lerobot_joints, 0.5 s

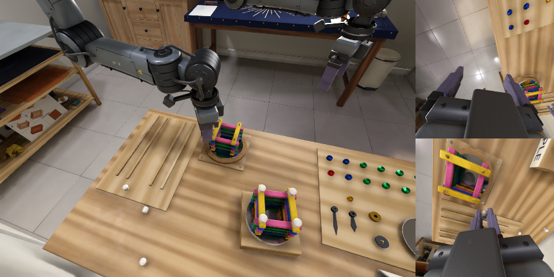R joints 3 -2 -16 92 -20 -95 -22, 422 -98 130, 0 0 -100, 85 -53 0, 15. L joints 29 1 1 71 3 -100 -5, 594 270 220, 0 0 -100, 0 -100 0, 94. Torso joints 633. Base. Camera 705 -351 556, -48 44 -76, 70 71 -3
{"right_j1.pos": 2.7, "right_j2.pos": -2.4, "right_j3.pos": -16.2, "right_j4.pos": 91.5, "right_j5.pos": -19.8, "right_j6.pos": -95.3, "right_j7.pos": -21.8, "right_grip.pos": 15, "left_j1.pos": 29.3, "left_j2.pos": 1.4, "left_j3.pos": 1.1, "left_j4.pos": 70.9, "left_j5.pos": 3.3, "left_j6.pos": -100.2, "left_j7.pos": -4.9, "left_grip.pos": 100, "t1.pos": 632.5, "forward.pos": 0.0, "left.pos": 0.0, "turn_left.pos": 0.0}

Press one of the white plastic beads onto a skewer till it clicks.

{"right_j1.pos": 3.8, "right_j2.pos": -3.1, "right_j3.pos": -20.9, "right_j4.pos": 89.5, "right_j5.pos": -18.3, "right_j6.pos": -94.6, "right_j7.pos": -18.5, "right_grip.pos": 0, "left_j1.pos": 29.3, "left_j2.pos": 1.3, "left_j3.pos": 1.2, "left_j4.pos": 70.9, "left_j5.pos": 3.3, "left_j6.pos": -100.2, "left_j7.pos": -4.9, "left_grip.pos": 100, "t1.pos": 632.5, "forward.pos": 0.0, "left.pos": -0.1, "turn_left.pos": 0.0}
